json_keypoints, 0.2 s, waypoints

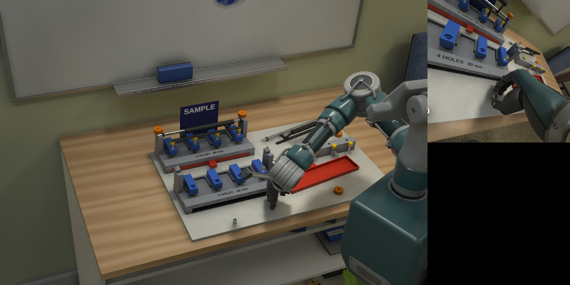R 452 -84 36, 0 -1 -100, 67 -74 1, 16, tips 15 31 125, 24 62 126, 6 62 126, -10 41 66, -22 39 59. Camera -320 953 1197, 56 -57 -60, -69 -72 4
{"arm": {"points": [451.4, -83.4, 156.1, 439.7, -71.0, 36.0, 463.8, -97.6, 36.3], "thumb": [15.2, 31.3, 124.6], "index": [23.8, 62.3, 125.6], "middle": [6.2, 62.0, 125.6], "ring": [-9.5, 40.7, 66.0], "little": [-21.5, 39.5, 59.2]}}

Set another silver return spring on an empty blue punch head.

{"arm": {"points": [451.3, -83.3, 152.3, 439.5, -70.7, 32.2, 463.8, -97.5, 32.4], "thumb": [15.3, 31.4, 124.6], "index": [23.8, 62.8, 125.6], "middle": [6.2, 62.2, 125.7], "ring": [-9.5, 40.8, 66.1], "little": [-21.4, 39.5, 58.9]}}
